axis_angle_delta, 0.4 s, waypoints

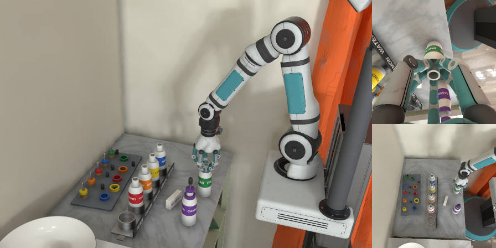R 392 -89 137, 0 0 -100, -34 94 0, 22, tips 0 -19 147, 17 -6 148, 11 15 147, -12 15 147, -18 -6 147. Base. Camera 139 1166 995, 23 -85 -46, -96 -28 4

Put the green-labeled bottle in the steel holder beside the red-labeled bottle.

position: 0.1 0.0 1.2; gripper: 0.4; thumb: 0.0 1.5 -0.7; index: -2.1 0.7 -1.3; middle: -1.2 -1.6 -1.1; ring: 1.4 -1.8 -1.2; little: 1.8 0.6 -1.1
base: 0.0 0.0 0.0
